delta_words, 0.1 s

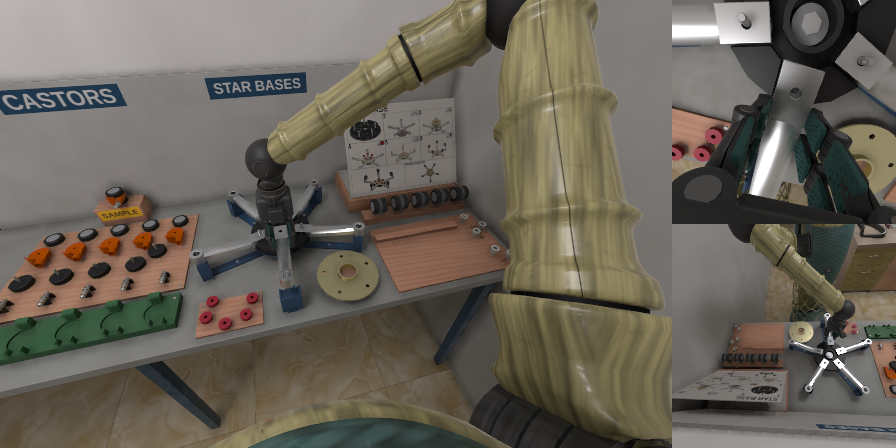R -146 509 517, 0 100 0, 97 0 24, 35. Base. Head -24 42. Camera 625, 0 66 75, 100 0 0

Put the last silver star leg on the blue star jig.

R down 6 near 1 tipaway 0 close 16 B500500500 E501500
